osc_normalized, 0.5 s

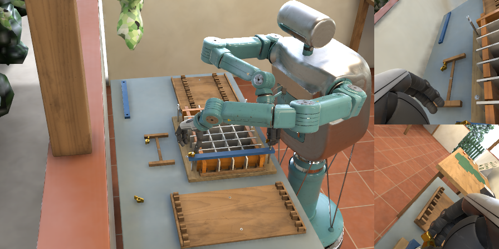R 357 157 926, 2 5 -100, 26 97 5, 8, tips 15 34 124, 23 58 125, 7 57 125. L 647 78 937, 0 0 -100, -42 91 0, 40, tips 15 -19 124, 24 -74 125, 7 -75 125. Base. Camera 1235 1268 1933, -36 -74 -56, -91 42 2

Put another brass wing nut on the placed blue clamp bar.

[-0.005, 0.008, -0.049, 0.009, -0.004, 0.000, 1.00, 0.000, 0.000, 0.000, 0.000, 0.000, 0.000, 0.000, 0.000, 0.000, 0.000, 0.000, 0.000, 0.000, 0.000, 0.000, 0.15, 0.000, 0.000, 0.000, 0.000, 0.000, 0.000, 0.000, 0.000, 0.000, 0.000, 0.000, 0.000]
